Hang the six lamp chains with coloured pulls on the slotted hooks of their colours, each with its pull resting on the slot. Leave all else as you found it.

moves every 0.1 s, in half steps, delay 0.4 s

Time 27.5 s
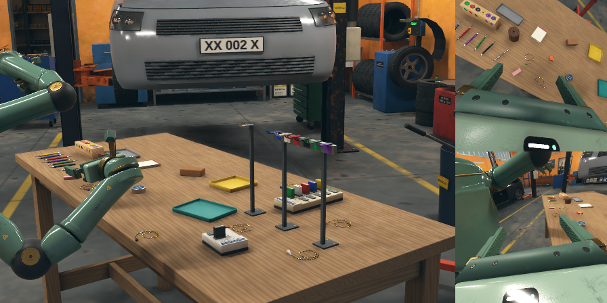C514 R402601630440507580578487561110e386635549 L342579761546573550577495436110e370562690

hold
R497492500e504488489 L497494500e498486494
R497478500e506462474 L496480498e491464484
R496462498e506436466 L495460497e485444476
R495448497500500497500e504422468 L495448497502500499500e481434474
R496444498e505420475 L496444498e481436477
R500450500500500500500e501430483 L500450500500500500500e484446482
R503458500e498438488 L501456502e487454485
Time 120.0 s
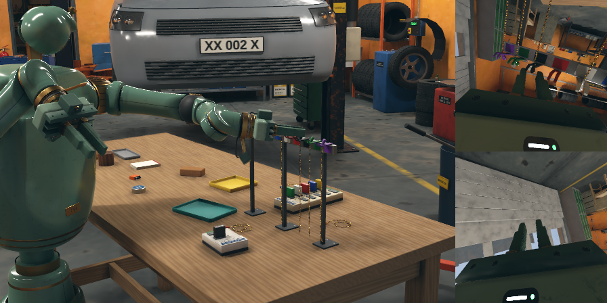C514 R437567510565558450561500579020e355580506 L548579613599514507493500600020e473573678

hold
L496494501
L491488502
L483482501505500503500
L476482502514502507500
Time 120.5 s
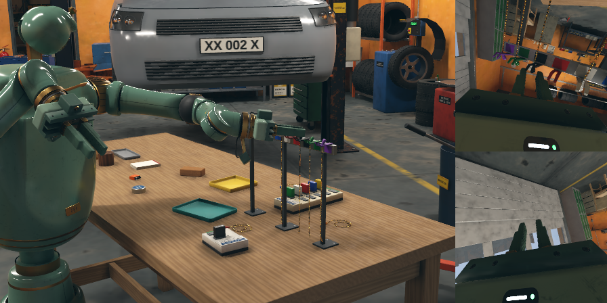C514 R437567510565558450561500579020e355580506 L548579613599514507493500600020e473573678

L464488504525504511500
L457496508533504514500e503488510
L451508510542508519500
L449520511550512525500
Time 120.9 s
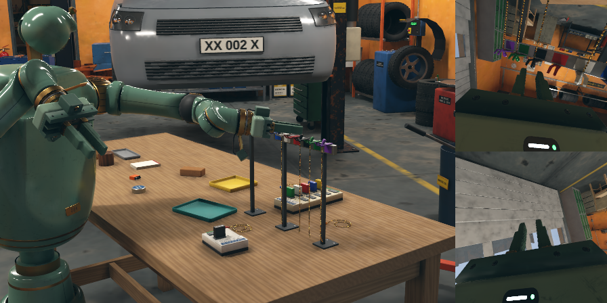C514 R437567510565558450561500579020e355580506 L544576613598516507494496600020e473572679

L452532514555514527500
L453538516556516529500
L457546518556520529500e502494514
L461548520554522530500
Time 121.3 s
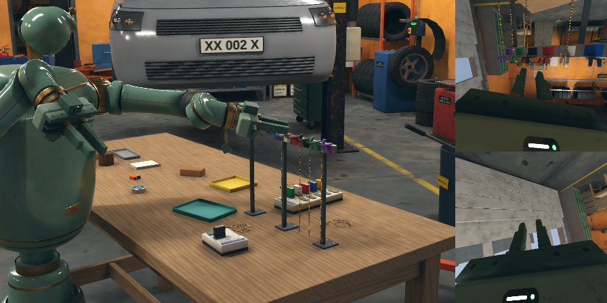C514 R437567510565558450561500579020e355580506 L535578615596528507502467594020e473570682

L466550521553524529500
L466554521553526529500
L466554521551528530500
L466552521551530530500
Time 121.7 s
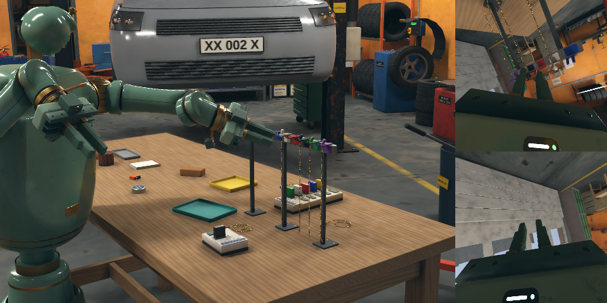C514 R437567510565558450561500579020e355580506 L526586618590544508524437574020e474569685

L466550521549532530500
L466550521546534529500
L466550521543536529500
L464552523541540530500
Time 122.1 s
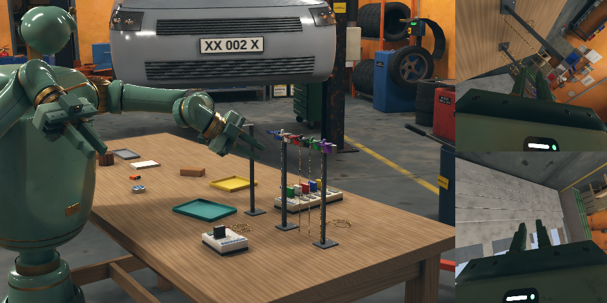C514 R437567510565558450561500579020e355580506 L519597622581558510551423539020e474570688

L464550520541542530500
L464550520539542530500
L464552520536542530500
L466552521536544530500
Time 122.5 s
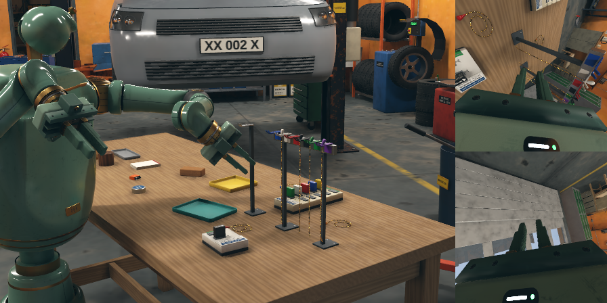C514 R437567510565558450561500579020e355580506 L512608626569571511572430498020e474572692

L466550521533548530500
L466550521531548531500
L467550520527548529500
L470552520525548529500
